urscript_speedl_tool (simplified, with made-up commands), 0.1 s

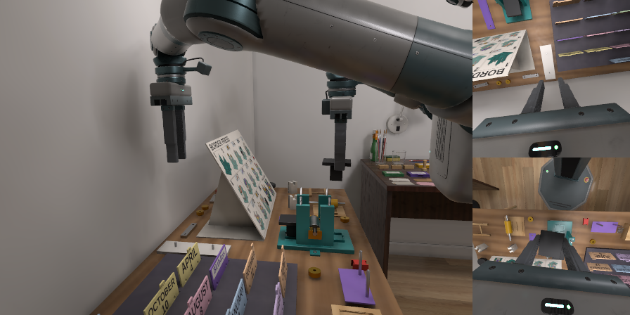R 259 153 753, 3 100 8, -33 9 -94, 57. L -145 115 703, 0 100 0, -21 0 -98, 37. Camera 363, -1 17 98, 100 3 0

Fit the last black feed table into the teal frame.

right: speedl(in_tool([0.005, 0.045, 0.102, 0.06, 0.04, -0.14]), a=5)
right: rq_move(161)
left: speedl(in_tool([0.000, 0.000, 0.000, 0.00, 0.00, 0.00]), a=5)
left: rq_move(181)
